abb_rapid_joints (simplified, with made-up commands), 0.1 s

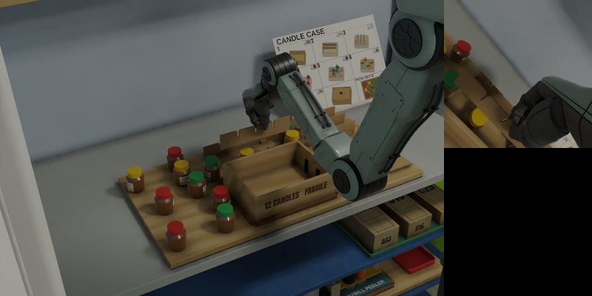R joints 13 15 104 -9 -81 -7, 645 -162 995, -3 -21 -98, 98 -21 1, 0, tips 20 48 148, 30 66 150, 8 65 150, -13 50 70. Torso joints 754. Base. Camera -394 895 1860, 64 -55 -54, -68 -74 -5
MoveAbsJ [13.4,15.4,104.2,-9.1,-81.0,-7.1], v10, fine, tool0;
g_MoveTo 0.0;
Set_thumb [19.7,48.2,148.0];
Set_index [30.4,65.5,149.6];
Set_middle [8.1,64.5,149.7];
Set_ring [-13.4,49.6,70.3];
Set_torso [754.2];
Set_base [0.0,0.0,0.0];

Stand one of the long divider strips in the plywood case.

MoveAbsJ [13.9,8.4,113.8,-6.6,-83.7,-10.9], v400, fine, tool0;
g_MoveTo 0.6;
Set_thumb [21.4,63.9,142.1];
Set_index [29.0,58.3,146.5];
Set_middle [7.3,55.8,145.4];
Set_ring [-13.4,50.3,68.3];
Set_base [0.1,0.0,0.0];
